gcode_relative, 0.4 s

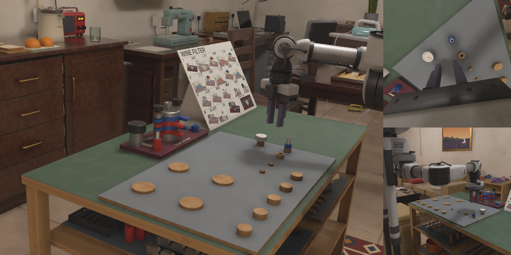R 618 -209 109, 0 0 -100, -98 21 0, 29. Base. Camera -31 969 497, 61 -73 -31, -76 -65 6

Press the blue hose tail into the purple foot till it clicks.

G91 G1 X-27.0 Y-30.6 Z-18.7 A0.1 B0.0 C-2.4 S28.5
